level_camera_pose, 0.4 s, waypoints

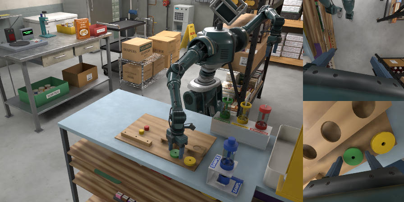R 134 830 1012, 0 100 -1, 58 0 -81, 69. L 828 510 1689, 0 100 0, 72 0 69, 110. Base. Camera 861, 1 47 88, 100 -1 0
R534707503500600499558500419069 L707627672500600500572500569110 B500500500

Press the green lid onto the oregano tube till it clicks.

R533707503501600499558499419046
